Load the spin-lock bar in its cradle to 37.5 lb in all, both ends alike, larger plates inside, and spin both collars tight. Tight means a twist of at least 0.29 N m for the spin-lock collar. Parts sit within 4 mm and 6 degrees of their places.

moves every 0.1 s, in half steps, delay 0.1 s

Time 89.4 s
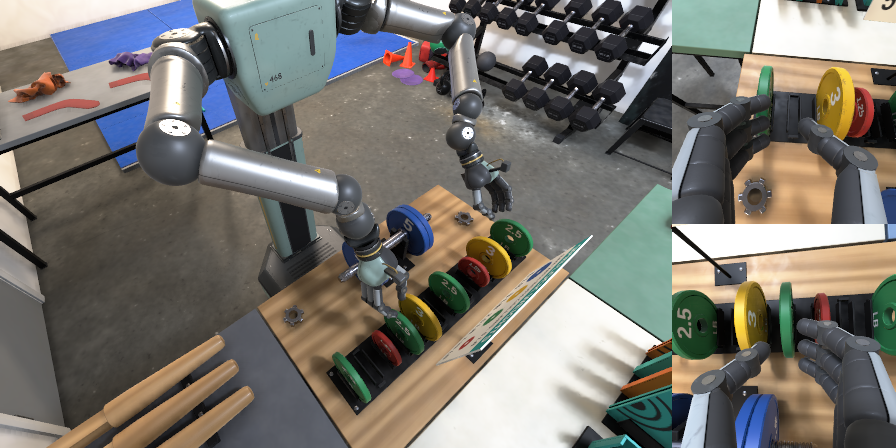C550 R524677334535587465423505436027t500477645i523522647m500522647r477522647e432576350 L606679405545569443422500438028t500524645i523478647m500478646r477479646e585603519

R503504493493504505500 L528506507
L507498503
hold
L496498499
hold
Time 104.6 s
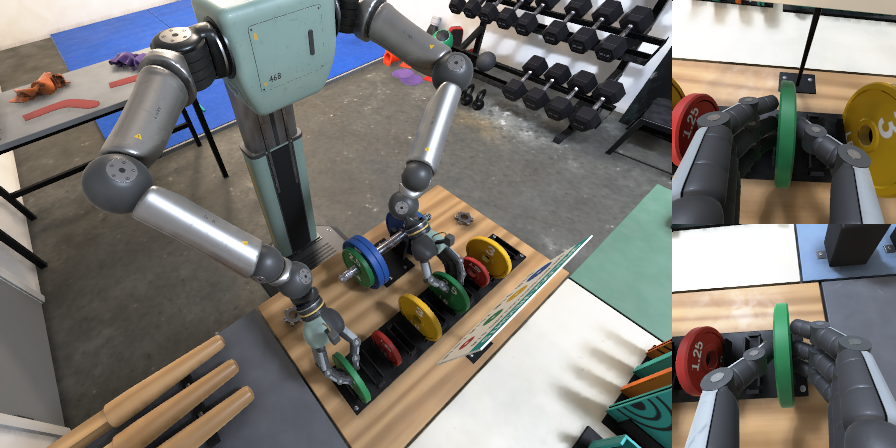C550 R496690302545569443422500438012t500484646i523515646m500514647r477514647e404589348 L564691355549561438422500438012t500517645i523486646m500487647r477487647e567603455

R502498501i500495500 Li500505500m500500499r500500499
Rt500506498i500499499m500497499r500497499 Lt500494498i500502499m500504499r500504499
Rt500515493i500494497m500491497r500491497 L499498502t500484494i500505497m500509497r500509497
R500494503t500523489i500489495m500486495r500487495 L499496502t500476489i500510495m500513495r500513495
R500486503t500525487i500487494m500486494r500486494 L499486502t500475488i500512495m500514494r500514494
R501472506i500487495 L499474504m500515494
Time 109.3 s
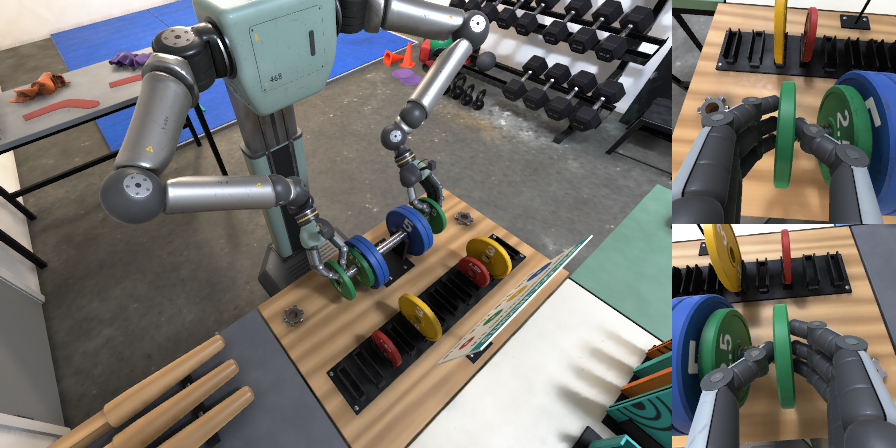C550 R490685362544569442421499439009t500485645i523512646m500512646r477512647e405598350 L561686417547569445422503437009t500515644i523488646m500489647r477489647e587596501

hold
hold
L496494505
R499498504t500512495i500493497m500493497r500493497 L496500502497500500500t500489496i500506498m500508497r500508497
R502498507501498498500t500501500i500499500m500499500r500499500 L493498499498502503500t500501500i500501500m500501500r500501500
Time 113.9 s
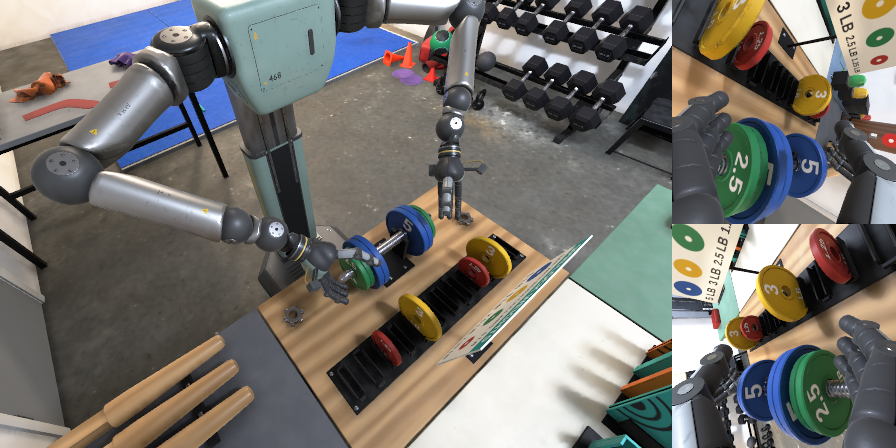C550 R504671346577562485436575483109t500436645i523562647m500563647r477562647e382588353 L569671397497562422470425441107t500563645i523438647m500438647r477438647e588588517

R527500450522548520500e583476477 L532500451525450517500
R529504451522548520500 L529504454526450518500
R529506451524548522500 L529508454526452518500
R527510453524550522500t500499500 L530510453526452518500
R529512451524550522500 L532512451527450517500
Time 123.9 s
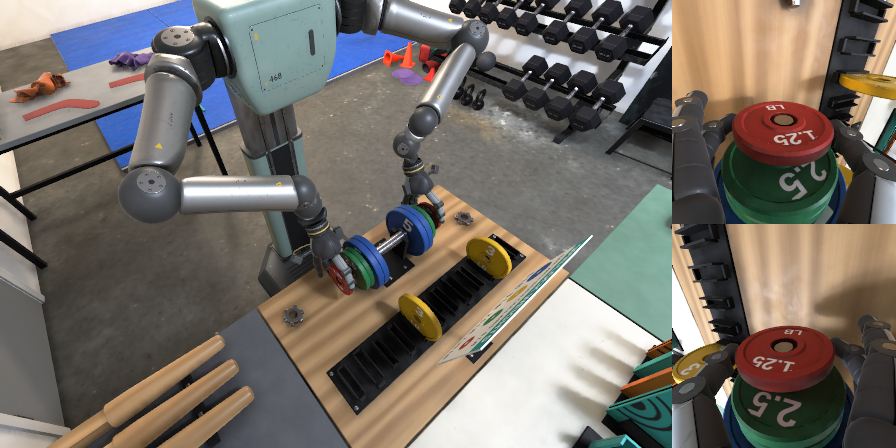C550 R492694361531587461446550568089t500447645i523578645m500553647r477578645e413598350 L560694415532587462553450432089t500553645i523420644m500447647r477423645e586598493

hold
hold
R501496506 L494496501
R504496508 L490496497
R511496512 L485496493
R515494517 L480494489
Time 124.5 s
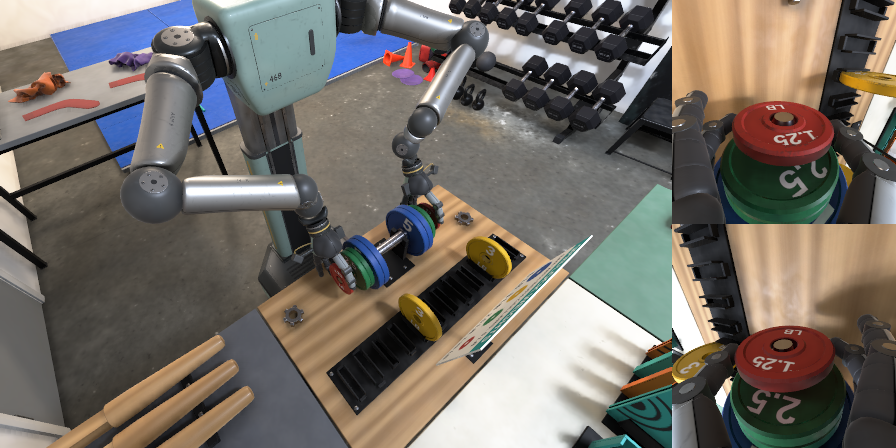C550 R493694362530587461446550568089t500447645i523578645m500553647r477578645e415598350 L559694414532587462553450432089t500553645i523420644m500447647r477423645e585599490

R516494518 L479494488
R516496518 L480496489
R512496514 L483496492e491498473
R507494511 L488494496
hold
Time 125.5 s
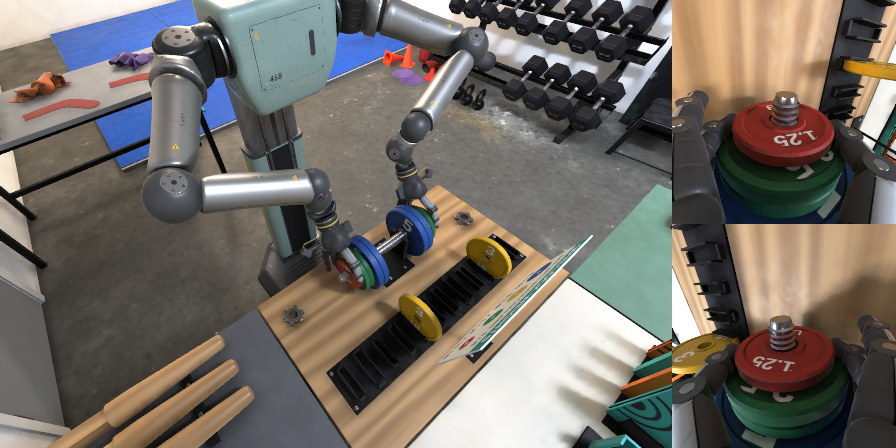C550 R497694366530587461446550568089t500447645i523578645m500553647r477578645e421600351 L555695411533587462554450432089t500554645i523421645m500447647r477423645e583599485

Lt500515502i500504502m500484501r500503502
Lt500518499m500485499r500503501
hold
Lt500509497m500492498
Lt500507497i500501500m500493498
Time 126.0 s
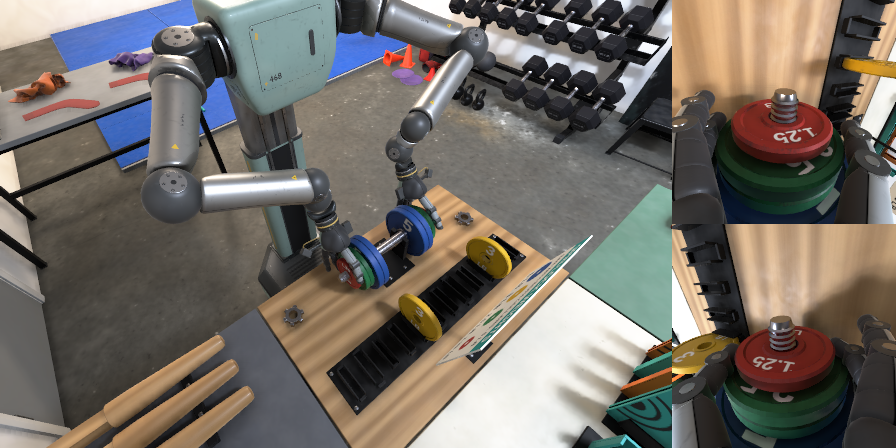C550 R497694366531587461446550568089t500447645i523578645m500553647r477578645e421600351 L555694411532586462554450432122t500571646i523425647m500432648r477426647e583599484

L498498503501500498500t500507497m500493498
R499498502t500522500m500466498 Lt500503499m500497499
Rt500510502i500498500m500480500r500499500 Lm500499500
Rt500497504i500497501m500500503r500497501 Lt500499501m500501501
Rt500482501i500497501m500516501r500497502
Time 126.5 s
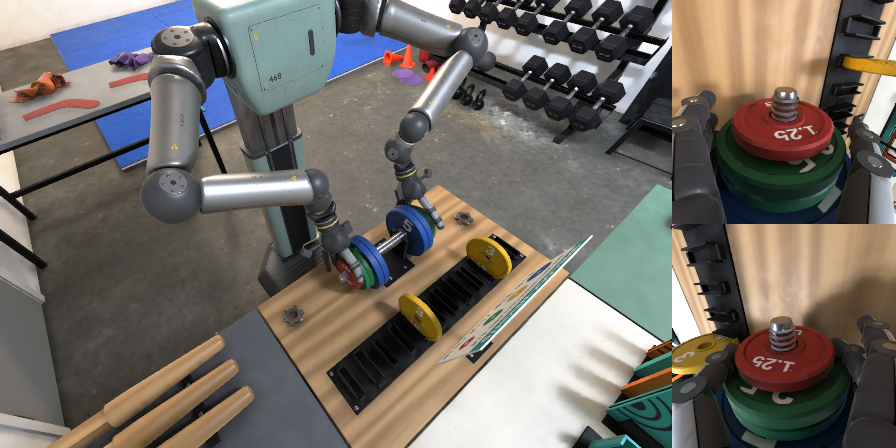C550 R497694366531587461446550568090t500445646i523576646m500553647r477577645e421600351 L555694411533586462553450432126t500577644i523426647m500425646r477426647e583599484

Rt500483499m500515500
Rr500498501
Rt500491497m500509497 Lt500499500
Rm500506498
Rm500505499
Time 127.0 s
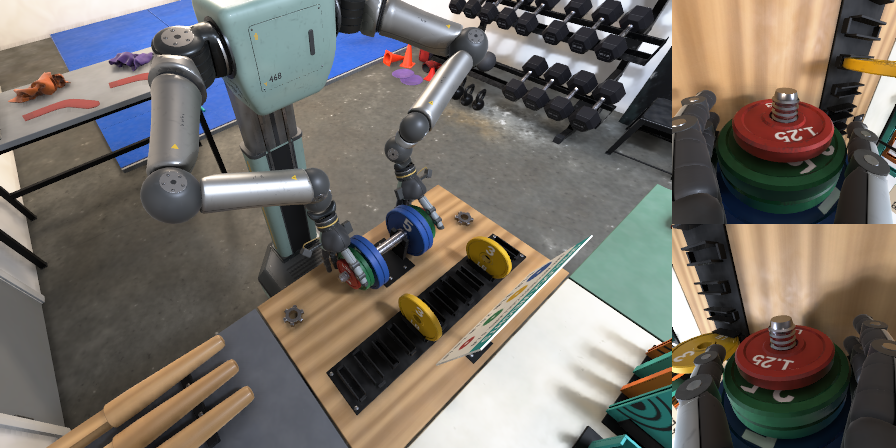C550 R497694366531587461446550568126t500427646i523575646m500571647r477574647e421600351 L555694411533587462553450432126t500576645i523426647m500426647r477426647e583599484

R494498498 L502498504
R486496492 L511496512
R474492482 L524492522
R460488473e446478490 L538488533
R454486468501502498500t500504500i500496500m500496500r500497500e439474493 L542484537499494502500t500496500i500504500m500504500r500504500
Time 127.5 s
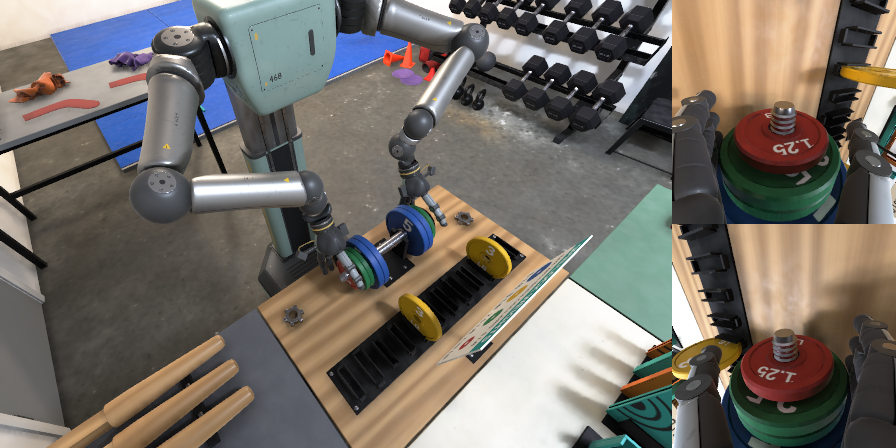C550 R494693363531587461446550568126t500425645i523575646m500574647r477574647e417599350 L559694414533587462553450432126t500575645i523426647m500426647r477426647e584598487

R457486471504508498500t500507500i500492500m500493500r500493500 L541480535499486504500t500493500i500507500m500507500r500507500
R462486477507514501500t500510500i500490500m500490500r500491500 L536478529498474509500t500490500i500509500m500509500r500509500
R471484482510522500500t500511500i500490500m500490500r500490500 L532474523496458512500t500490500i500510500m500510500r500510500
R477484487513528500500t500509500i500490500m500490500r500490500 L527474521496450515500t500491500i500510500m500510500r500510500
R478486490514530501500t500507500i500490500m500490500r500489500 L525472517496448515500t500492500i500511500m500510500r500511500
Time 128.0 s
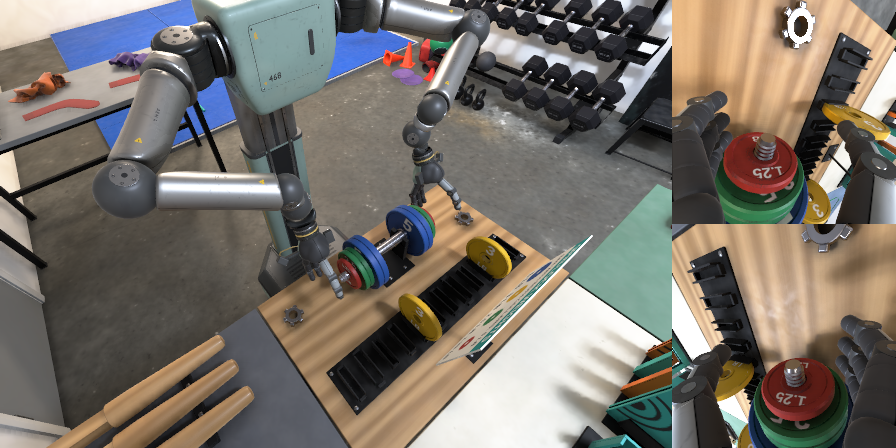C550 R484689356526589462456546577108t500436645i523562647m500562647r477562647e405594349 L569688422535588469572453448108t500564645i523438647m500438647r477438647e587594498

R475486490514530501500t500506500i500489500m500489500r500489500 L525472517496448515500t500494500i500511500m500510500r500511500e501480486
R475486490514528501500t500506500i500489500m500489500r500489500 L525472517498448516500t500494500i500511500m500510500r500511500e501470483
R476486488513528500500t500507500i500488500m500489500r500489500 L523474516498448516500t500494500i500511500m500510500r500511500e502458481
R476488488512530502500t500507499i500488500m500489499r500489499 L524478512496446515500t500492500i500511500m500510500r500511500e502452478
R476492488513530503500t500508499i500495500m500491499r500496499 L527484508496446515500t500491500i500505500m500510500r500505500e497454478
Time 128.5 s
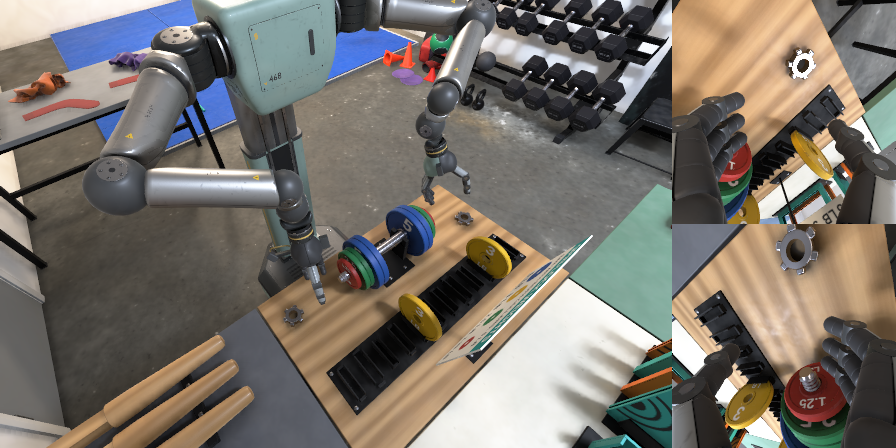C550 R477686353516594469480534592083t500445646i523545647m500546647r477545647e403591349 L576681427534593483593465492084t500555646i523455647m500453647r477455647e588587496

R478492490514528501500t500509500i500495500m500496500r500496500 L527494504498448516500t500491500i500505500m500504500r500505500e498472483
R478492490513528500500t500510500m500497500r500496500 L528500500498448516500t500490500m500504500r500504500
R476494488513528500500t500501500i500499500m500499500r500499500 L527504498496448515500t500491499m500503499
R475496490514530501500t500505500i500496500m500495500r500496500 L524508499496448515500t500496499i500504499m500505499r500503499e501500493
R475498490514530501500t500501500i500499500m500499500r500499500 L524510499496448515500t500501500i500501500m500501500r500501500e498490486
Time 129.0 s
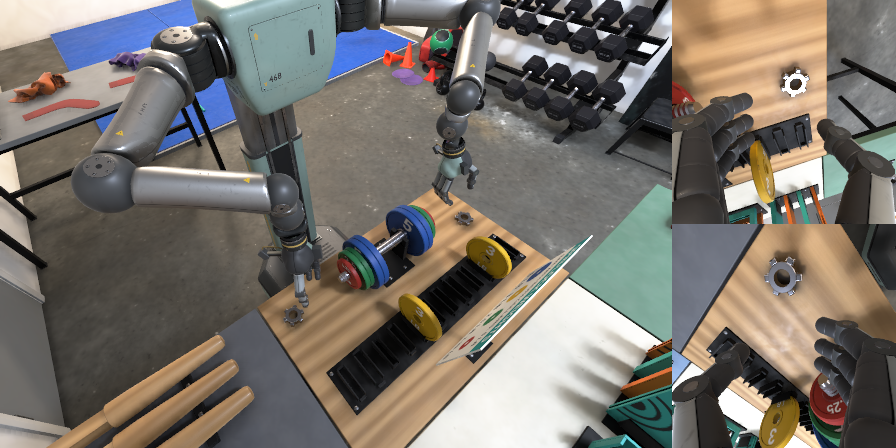C550 R470685349507597478506522597067t500454645i523539647m500539646r477540646e399590349 L584681427526596495589478540064t500543645i523461647m500461647r477462647e588582493

R476498488513528500500t500504500 L527508498496448515500t500499500e499496492
R476500488513528500500t500501500i500499500e492490501 L527508501495448516500t500497500i500501500m500501500r500501500e498506499
R476502488514528501500t500509499i500495500m500496500r500495500e496482499 L526510503495448516500t500488498i500506499m500506499r500505499
R476502488514528501500t500501500i500501500m500501500r500499500e496482499 L527510504496448515500t500499500i500500499m500500499r500499500
R476502488512530502500t500501500i500501500m500501500 L526510503496448515500t500501500i500498500m500498500r500498500
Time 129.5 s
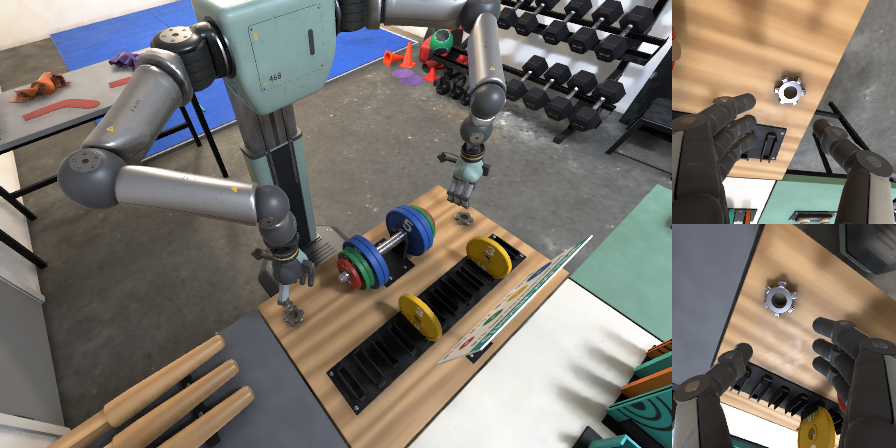C550 R464685346502599490532509594059t500460645i523536647m500536646r477536646e395587349 L591684427512599501560492579054t500537645i523465646m500465646r477465646e588582493

R476504488512528502500t500500501r500502500 L523510503496450515500t500503501
R478504493513524500500t500501500 L520508503496456515500t500501500
R484502495508518499500 L515506504497470510500
R490500497504510501500 L509502502498482506500
hold
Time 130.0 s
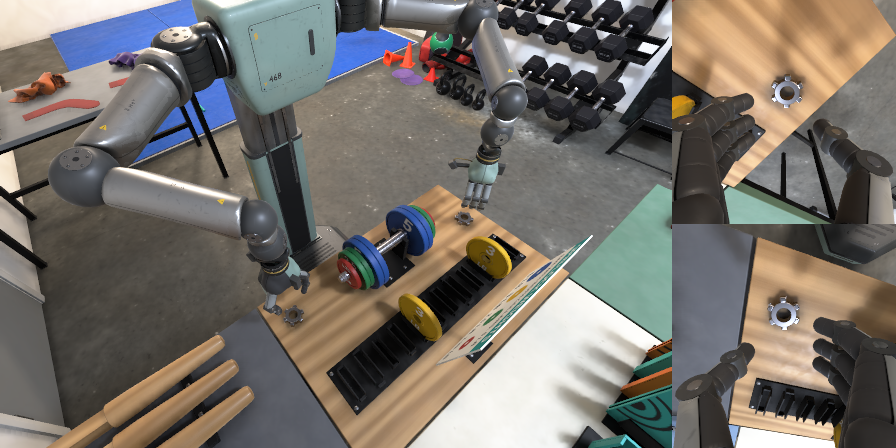C550 R459686344500600500552500585059t500460645i523537647m500538646r477538646e391586350 L596687427500600500526500597059t500540645i523462646m500462646r477462646e588585494

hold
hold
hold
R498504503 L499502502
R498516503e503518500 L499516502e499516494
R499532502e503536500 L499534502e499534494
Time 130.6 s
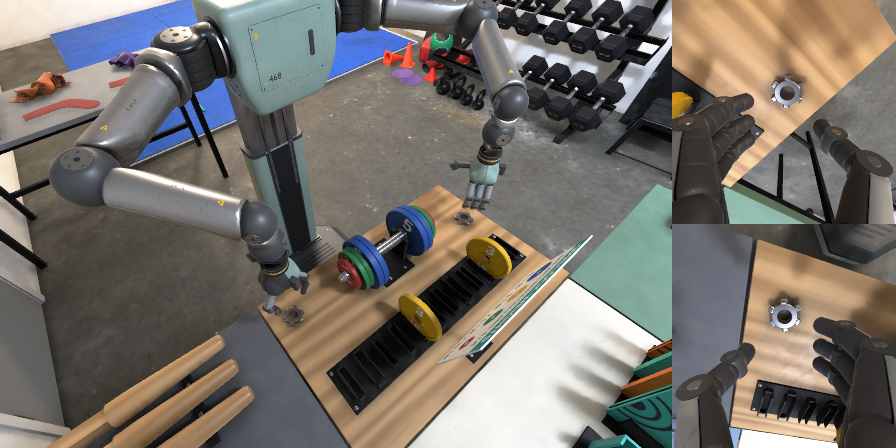C550 R458687344499600500553500585059t500461645i523537647m500538646r477538646e392587350 L596687427500600500525500597059t500539645i523462646m500462646r477462646e588586494

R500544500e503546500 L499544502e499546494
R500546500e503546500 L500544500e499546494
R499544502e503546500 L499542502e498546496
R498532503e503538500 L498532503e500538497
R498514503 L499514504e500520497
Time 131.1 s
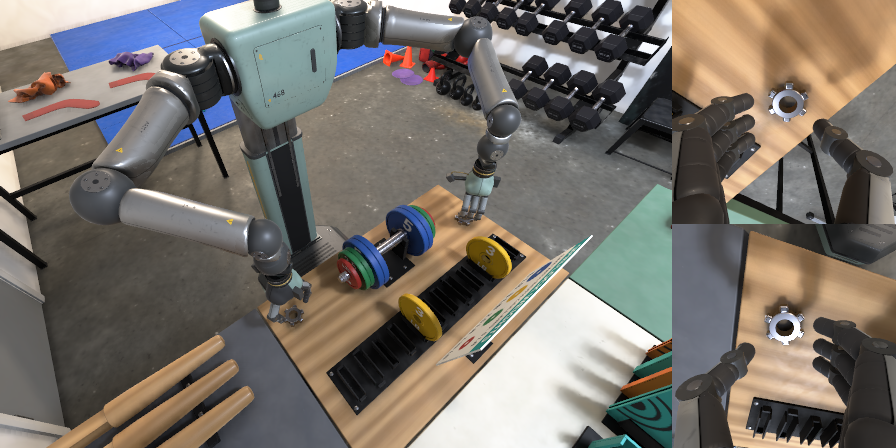C550 R459699344499600500552500585059t500461645i523537647m500538646r477538646e392598350 L596700427500600500525500597059t500539645i523462646m500462646r477462646e588597494

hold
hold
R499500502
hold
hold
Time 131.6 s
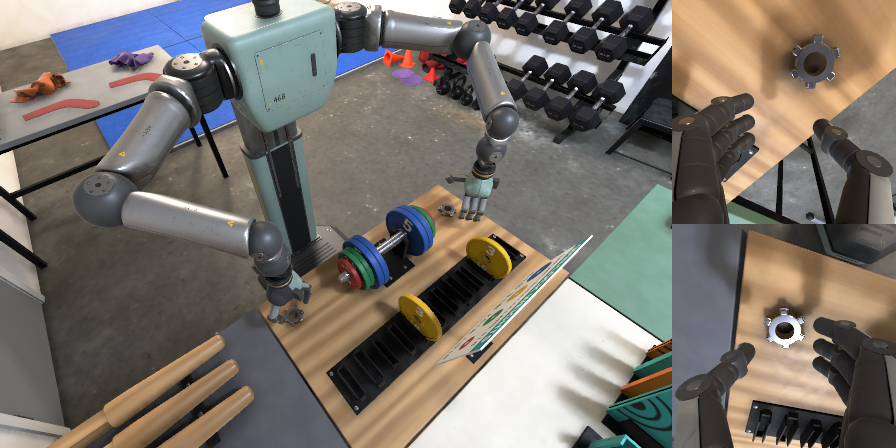C550 R458700344499600500553500585059t500461645i523537647m500538646r477538646e392600350 L597701428500600500525500597059t500539645i523462646m500462646r477462646e588599494

hold
L491500508
L481500518498498499500
L469500529
L460500540501498498500
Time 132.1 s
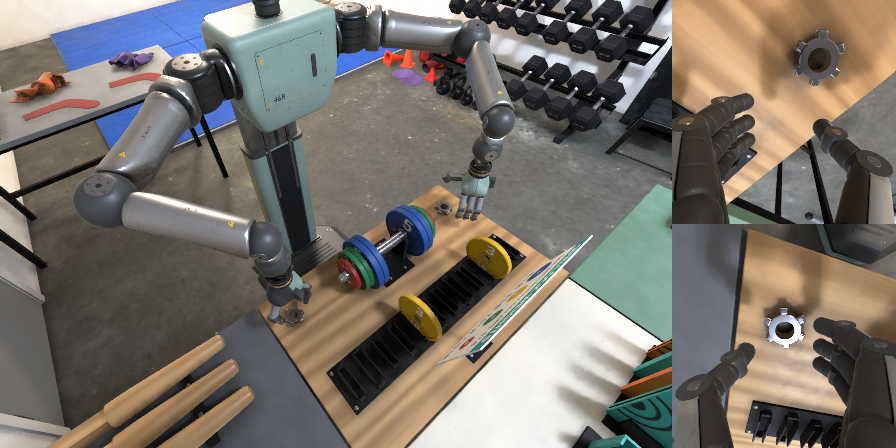C550 R458700344499600500553500585059t500461645i523537647m500538646r477538646e392600350 L594701430500600499524500597059t500539645i523462646m500462646r477462646e588599496

L455502543500496500500
L456502542500496500500
L465500534
L477500520
L487500510
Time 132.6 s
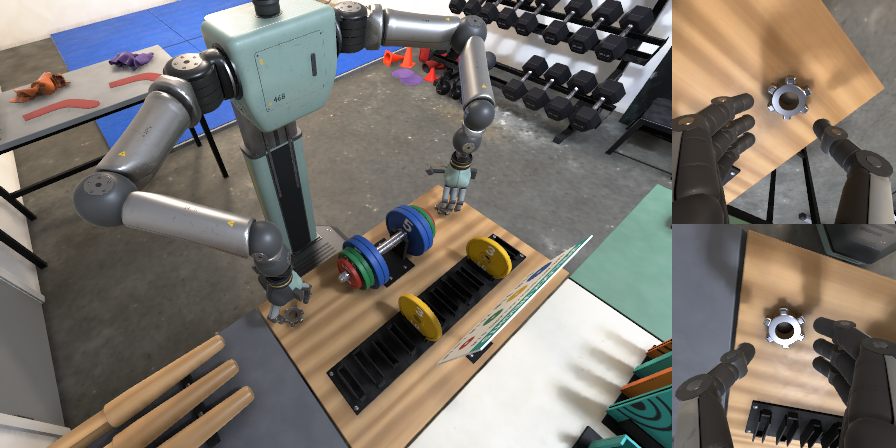C550 R458700344499600500553500585059t500461645i523537647m500538646r477538646e392600350 L584701440501600500522500598059t500539645i523462646m500462646r477462646e589600506

hold
hold
hold
R500508503498502499500 L499506502
R500520503t500502500i500499500m500498500r500498500 L500518503t500498500i500502500m500502500r500502500
R500532503501502498500t500503500i500498500 L499530504t500497500i500501500m500501500r500501500
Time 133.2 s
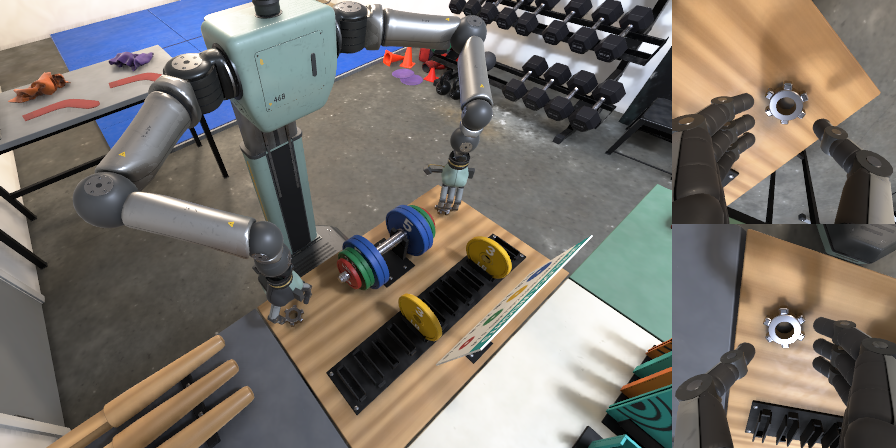C550 R459701344500600500553501585059t500461645i523537647m500538646r477538646e392601350 L583702440501600500522500598059t500539645i523462646m500462646r477462646e589601507

R499542502501502498500t500501500m500499500r500499500 L500538503499498502500t500493499i500504500m500504500r500504500
R499542502t500504500i500496500m500496500r500496500 L499538502t500498500i500502500m500503500r500503500
R499534502t500507500i500493500m500493500r500493500 L499532502500500500500t500496500i500505500m500506500r500505500e498508486
R499522502t500510500i500490500m500490500r500490500 L498524503t500494500i500508500m500508500r500508500
R499514502t500512500i500489500m500489500r500489500 L499514502t500490500i500511500m500510500r500510500
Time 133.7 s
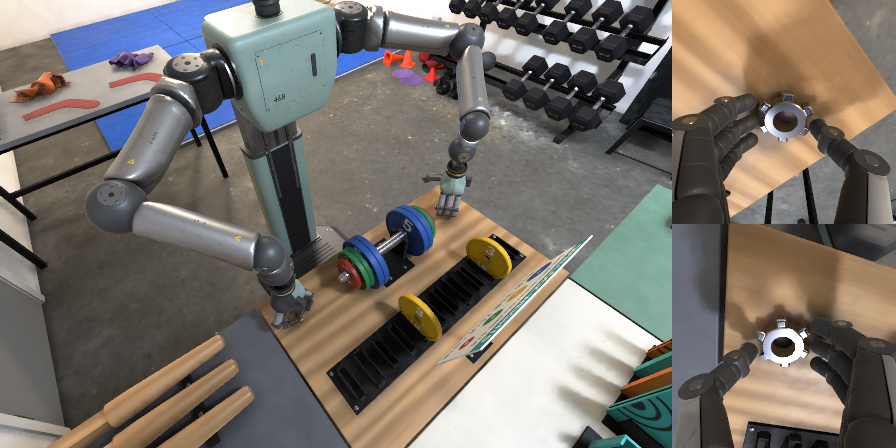C550 R459711344500600500554500584051t500464645i523533647m500534646r477534647e393606350 L583712441500600500521500598051t500535645i523465646m500466647r477466646e588605505

Rt500506499i500497500m500497500r500497500 L500506503t500498500i500501500m500501500r500501500
R499504502t500515495i500493498m500495498r500495498 Lt500489497i500504499m500505499r500504499
Rt500524491i500489497m500490497r500490497 Lt500480494i500508498m500509498r500508498
Rt500525491i500487497m500488497r500488497 L500504500t500475492i500512497m500513497r500511497
Rt500525491i500484497m500486497r500486497 Lt500478492i500512497
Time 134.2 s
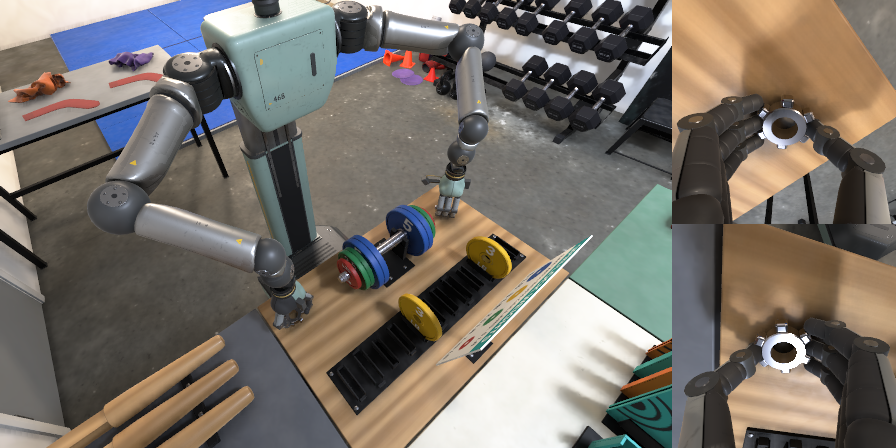C550 R459713344500600500554499584039t500471645i523528646m500528646r477528646e394607350 L583713441500600500522500598040t500529644i523471646m500472646r477472646e588605504

Lt500476492i500515497m500515497r500513497
R499498502 L499496502
R500488500 L499488502
R502470501499500494500 L498470499501498506500
R506456505503498487500 L495456496499494514500
R510454510510492475500 L492454491496486527500
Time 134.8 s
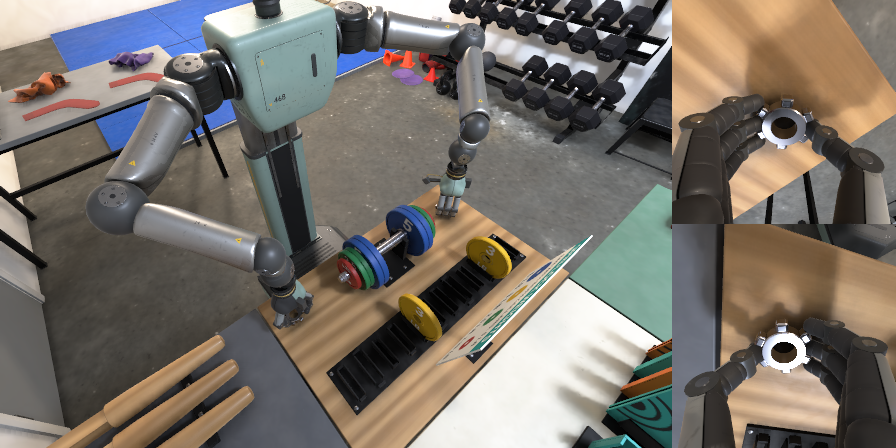C550 R459711344502600501554498584038t500472644i523528647m500527646r477527646e392606350 L583711440498600500521500598038t500528644i523472647m500472647r477473646e589604505

R517460511516488464500 L490460487493480541500
R521466509518488458500 L489464481491476547500
R525470510521488455500 L488470480491476549500
R524472512521488455500 L488474480493476551500
R524474512519488454500 L488478480493476551500
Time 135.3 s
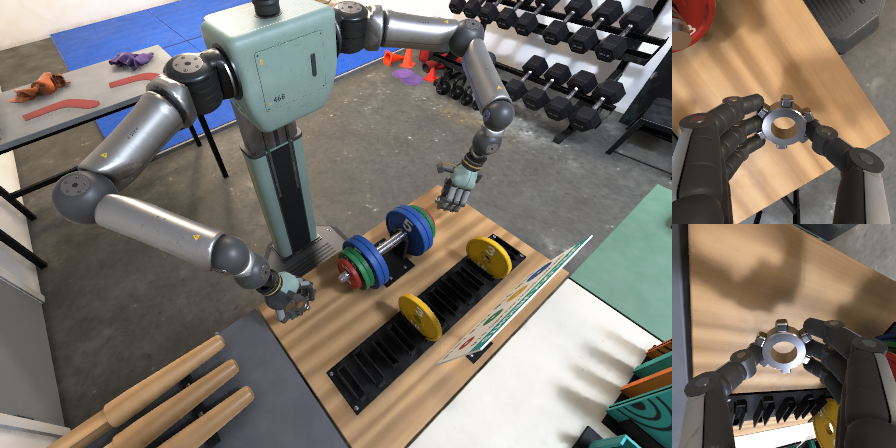C550 R466700347536591518539467586038t500472644i523528647m500527647r477527646e373604356 L579700435459591489498511599038t500528644i523472647m500473647r477474646e589604508

R524480512519488454500 L487480482491476549500
R525484510519488454500e489512507 L485484483491476549500
R524486512519486454500 L485488483491476549500
R524490512519486454500 L485492483493476548500
R526496513521488455500 L484494482493476551500
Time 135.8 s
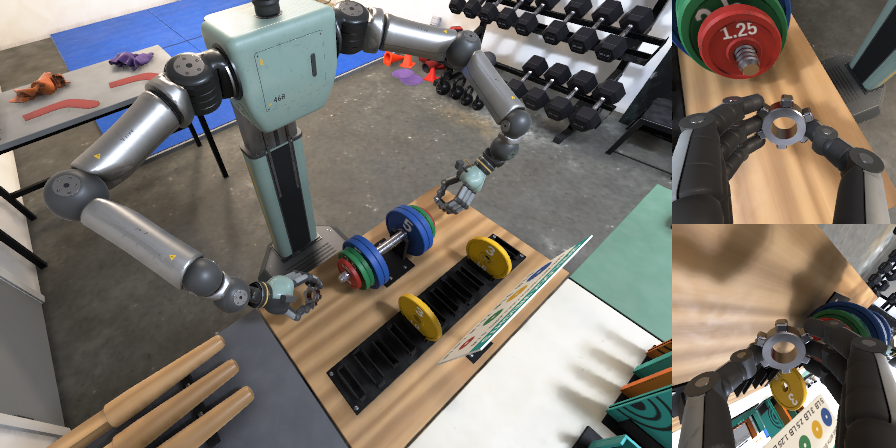C550 R473695350564567537512443581038t500472644i523528647m500527647r477527646e369606359 L575696430430565472472511595038t500528644i523472647m500473647r477474646e587611505

R527498511519488457500 L484498482493476551500
R527500511518488455500 L483502483493476548500
R527504514519488454500 L483504483491474549500e478556485
R526506516519488457500 L481504482491476549500
R526506516518490458500 L481504485493478548500
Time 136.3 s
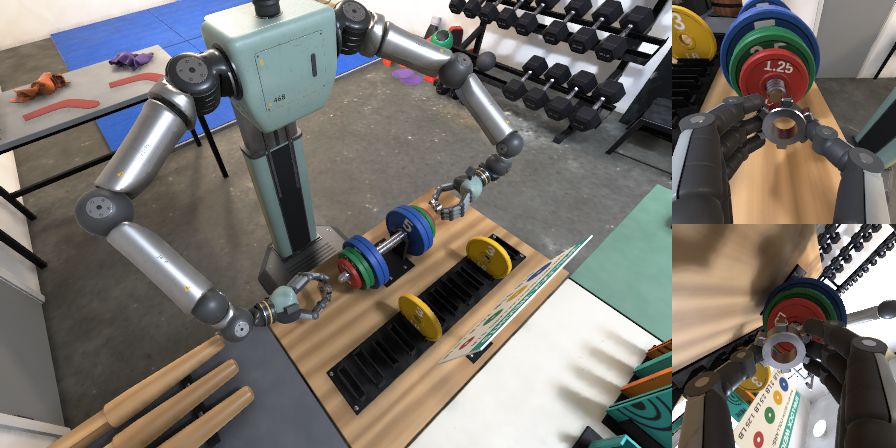C550 R482695353579523556472431567038t500472644i523528647m500527647r477527646e380624359 L571695423417522448446497584038t500528644i523472647m500473647r477474646e581627499

R520506511513492467500 L484504488494482536500
R511504509509494479500 L489504494497488523500
R506498505504498488500 L494500498498494512500
hold
L496496502
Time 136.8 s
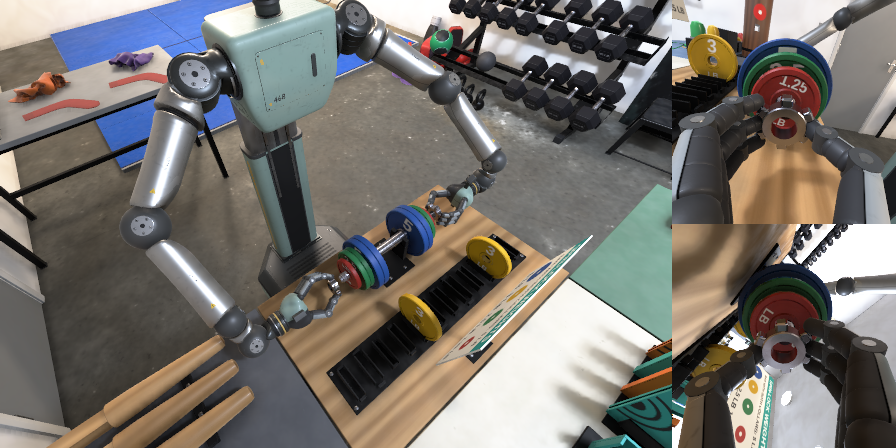C550 R486695355579500562454433559038t500472644i523528647m500527647r477527646e388634362 L569696420422500438439485578038t500528644i523472647m500473647r477474646e577635497

hold
hold
R502498504 L494496501
R504498508 L491496498
R507496511500498500500 L487496494498498499500
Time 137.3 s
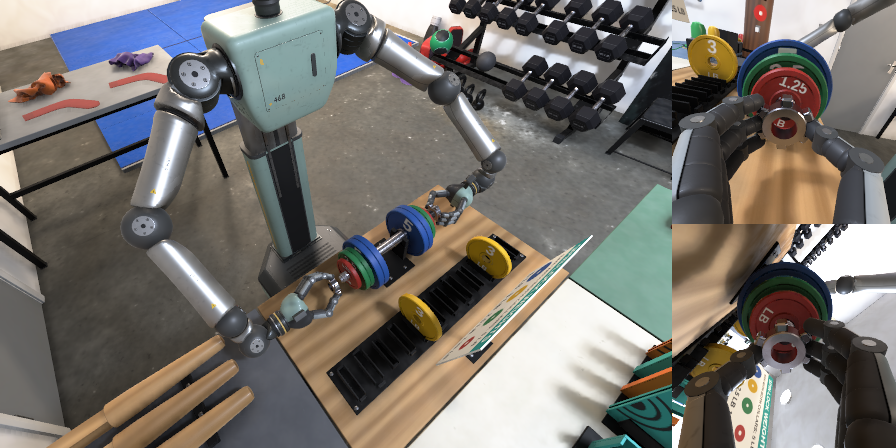C550 R486695355579500562454433559038t500472644i523528647m500527647r477527646e388634362 L568696420422500438439486578038t500528644i523472647m500473647r477474646e577635498

R510496513 L482496493
R513498513 L484496495
R511498512502500501500 L487496494
R508496509503500502500 L488496493497500498500
R507498508508500506500i500487496 L488496493492502494500
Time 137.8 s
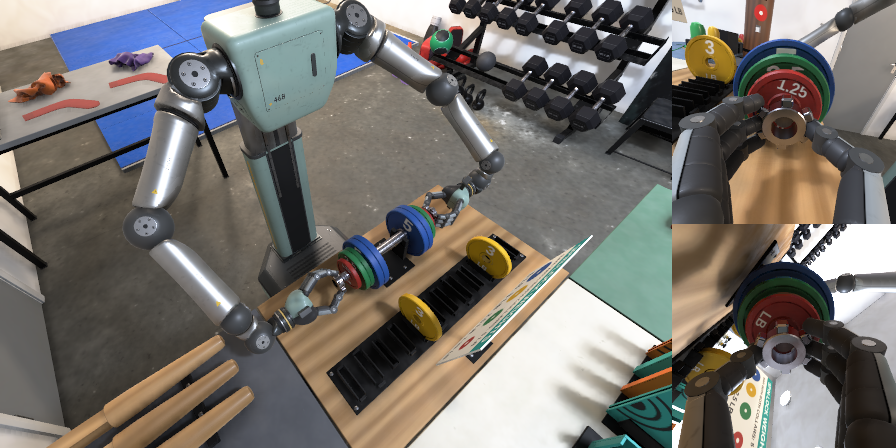C550 R489695358578500562454433558038t500472644i523527647m500527646r477528646e389634362 L565696418422500437438486577038t500529644i523472646m500473646r477474646e576637499

R508498509520500516500 L488496493480502484500
R508498509534500527500 L488496493463502473500
R508498509545500536500 L488496493453502465500
R508498509550500540500 L488496493450502460500
R508498509553500542500 L488496493447500458500
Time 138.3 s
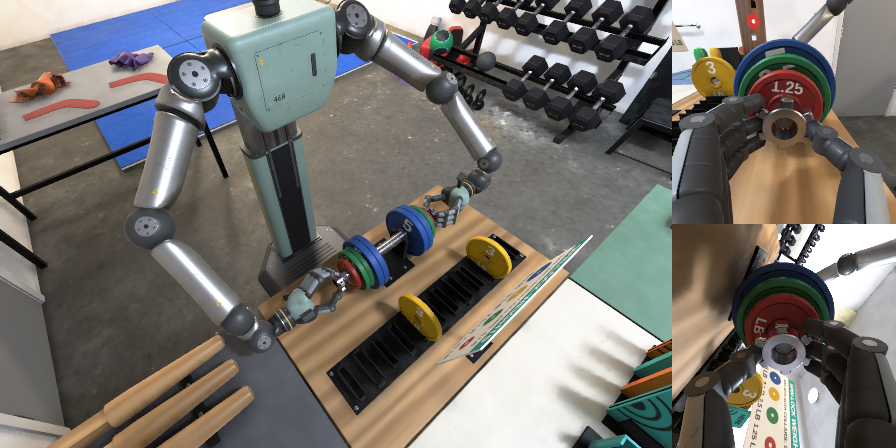C550 R489695358578499562472411535038t500472644i523527646m500527646r477527646e389636362 L565696418422500437439522576038t500529644i523472646m500473646r477474646e577637504

R508498509553500542500 L488496493446500459500
R507498511552500544500 L488496493447502458500
R505498509552498544500 L488496493447502458500
R505498509548498539500 L489496494450502460500
R505498507542500534500 L491496495456502465500
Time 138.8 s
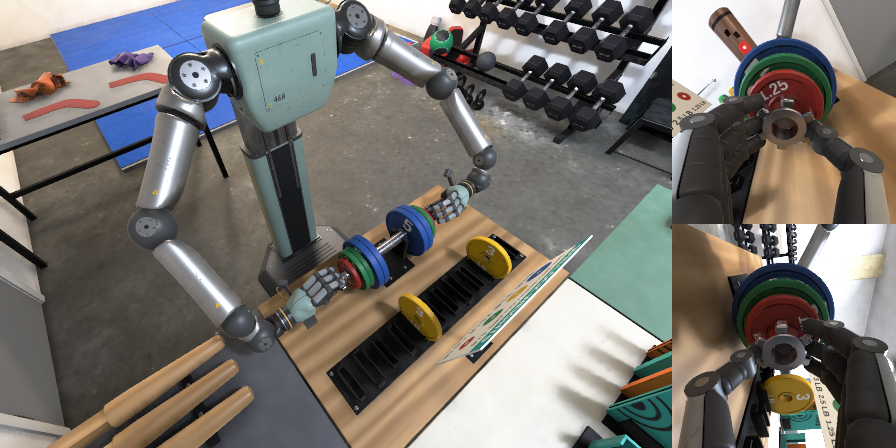C550 R489695358578500562506400492038t500472644i523527646m500527646r477528646e390637363 L565696418422500437456571555038t500529644i523472646m500473646r477474646e577636507

R498500503528500522500 L496498499472500478500
R493500499514498511500 L502498504486500489500
R491498495 L505498507
R489498494500500503500 L507498508
Li500514496m500514496r500510498
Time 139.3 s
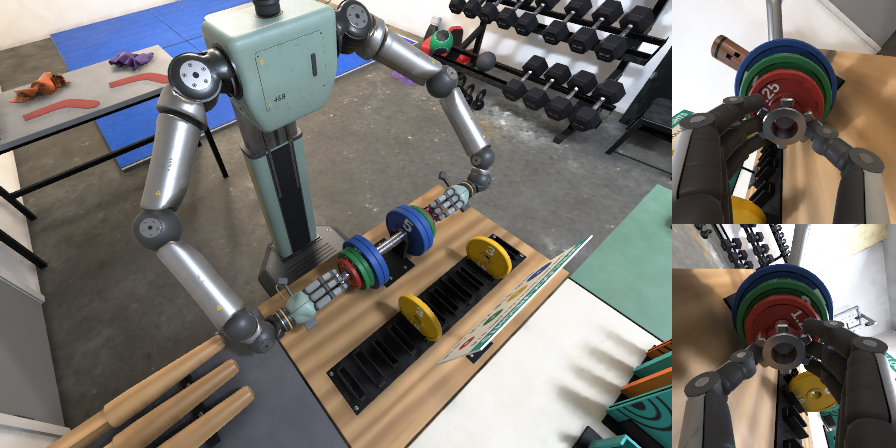C550 R489695358578499562523407470038t500472644i523527646m500527646r477528647e392637363 L565696418422499438470588537038t500529644i523472646m500473647r477474646e578636508

R488500496
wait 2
R493500497t500513497i500494499m500493499r500493499 L505498507t500487497i500507498m500507498r500505499
R494498498t500499500i500499500m500499500r500499500 L503498505t500500499i500501500m500501500r500501500
R496498499i500501500m500501500r500501500 L502498504t500501500i500499500m500499500r500499500
R499498502 L500498503
R500496503t500500499i500501500m500501500r500501500 L499496502498500499500t500499500i500499500m500499500r500499500
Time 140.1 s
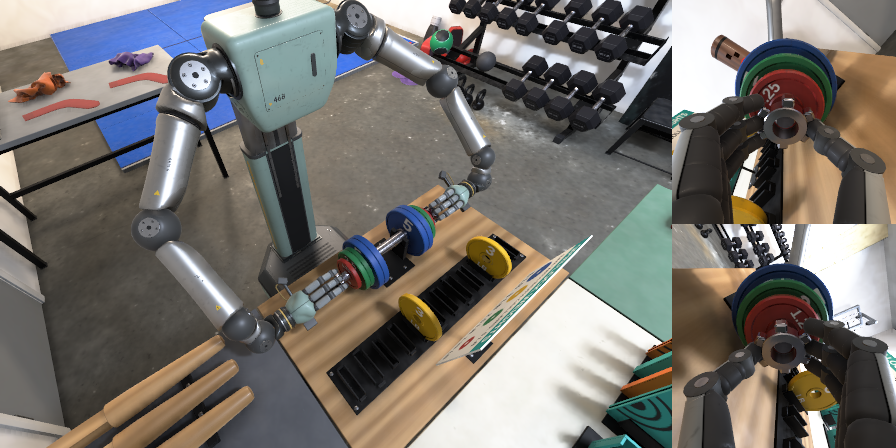C550 R489695358578500562523407471041t500469645i523528647m500528647r477529647e391637363 L565695418422500438470588537041t500531645i523471647m500472647r477473647e578636509

R500492500i500501500m500501500r500501500 L500492500t500500499i500499500m500498500r500499500
R501490498t500496500i500505500m500505500r500505500 L501490498t500504500i500495500m500494500r500494500
R501490498t500492500i500508500m500508500r500508500 L501490498t500508500i500492500m500491500r500490500
R501490498t500490500i500509500m500509500r500509500 L501490498t500509500i500491500m500491500r500490500
R499488502t500491500 L504492495t500508500i500494500
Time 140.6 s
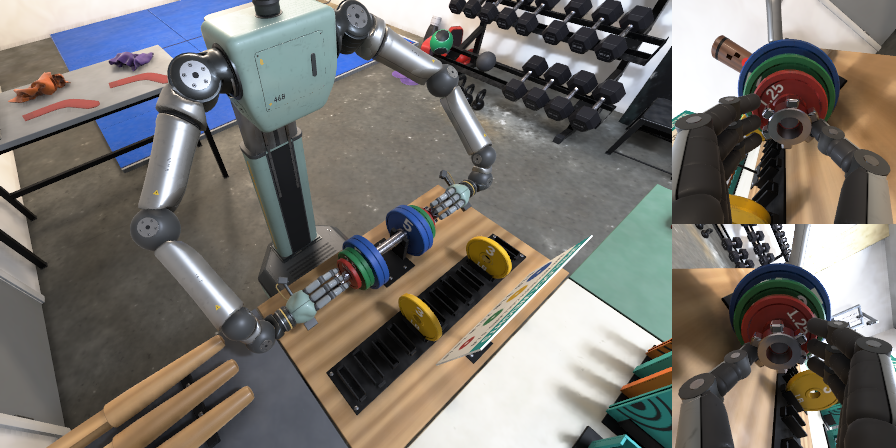C550 R489694358578500562523407471051t500464645i523533647m500533647r477533647e391637363 L566694417422500438471589536052t500537645i523467647m500467647r477468647e578635509

R490476515 L513496480502500501500t500506500
R480464528498500499500t500498500 L526500464
R483454522t500501500 L528488458
R494446508498500499500t500503500 L524470463502500501500t500499500
R508446493 L516454477
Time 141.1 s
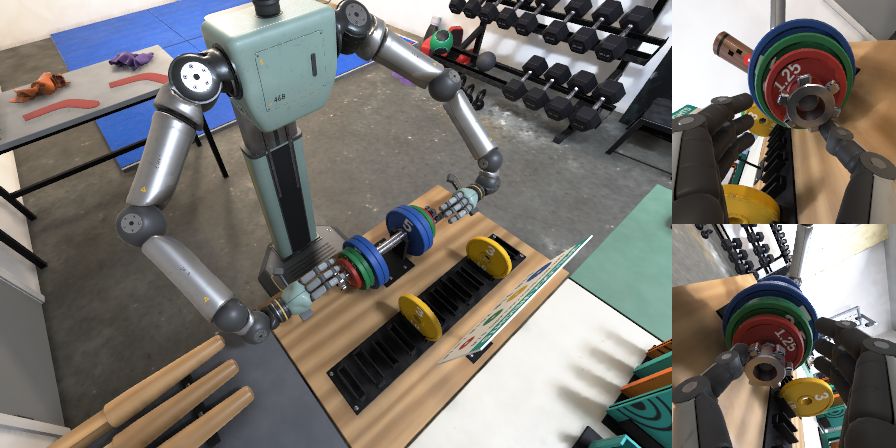C550 R487687361578500562523407472066t500455645i523539647m500539647r477539647e382635364 L571693411422500438470588537067t500546645i523461647m500461647r477461647e578634500

R519454479500500497500t500504500 L506446492502500501500t500496500
R531468468498500496500t500505500 L493446509t500495500
R536488462497500498500t500505500 L480452522502500501500t500494500
R533512462t500504500 L470470535503500502500
R528530468497500498500 L466486542503500502500t500496500
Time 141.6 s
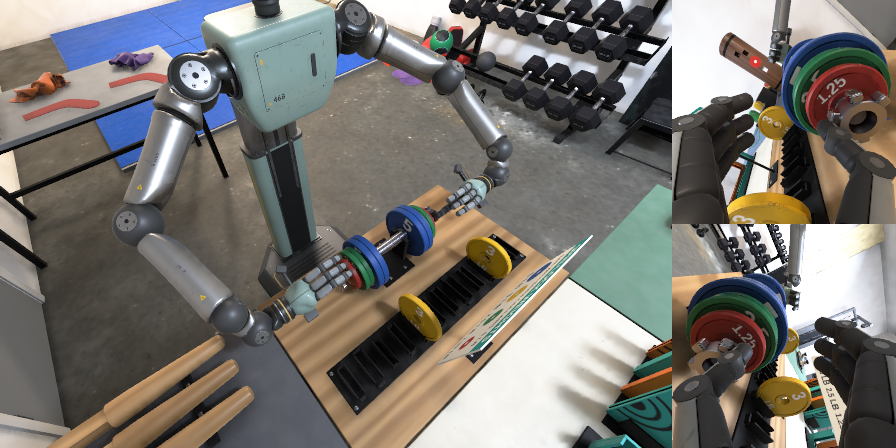C550 R493677355578500562522406472063t500458645i523539647m500539647r477539647e386632361 L571680409422500438469587538064t500543645i523461647m500461647r477461647e581630506

R518544481497500498500t500502500 L465506544
R507550495 L467524538502500501500
R493550512496500499500t500499500 L477542525503500502500t500501500
R480544528 L486552512t500503500
R470532540498500499500t500496500 L499554494502500501500t500505500
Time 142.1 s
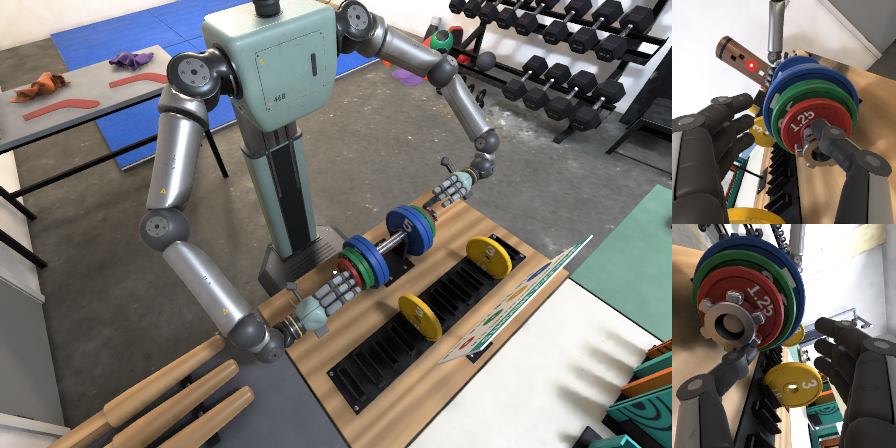C550 R496688351578500562520405475058t500463645i523539647m500539647r477539647e399634359 L564683419422500438468586540057t500536645i523461647m500461647r477461647e579632518

R464514548 L514550476t500506500
R465488547500500497500t500497500 L524532463500500500500t500504500
R469466542 L529514457502500501500
R478452531498500499500 L532494457
R490444515 L530474460
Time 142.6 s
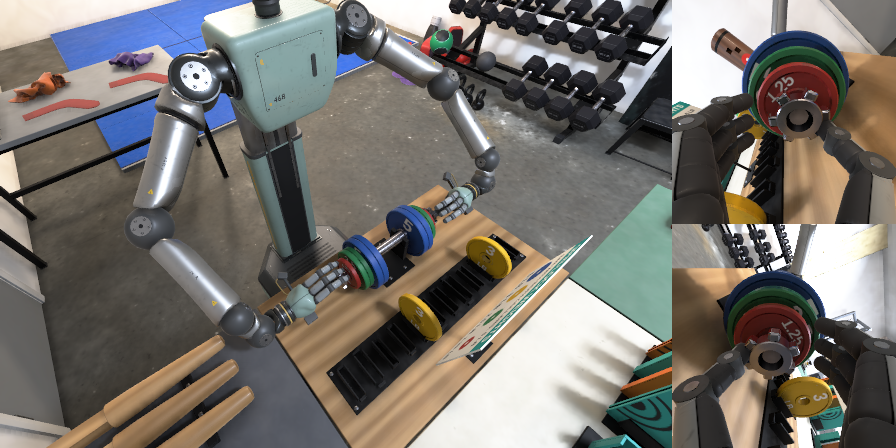C550 R488689362578500562519405477065t500456645i523539647m500539647r477539647e382636365 L568694411422499438466584542064t500544645i523461647m500461647r477461647e577635499

R505444497498500499500t500503500e481478495 L521458471501500498500
R517450483t500504500 L510448485502500501500t500497500
R528462468497500498500t500505500 L498446503503498502500
R534480461 L485450519t500496501
R535504459497500498500t500503501 L474462533503500502500t500497501
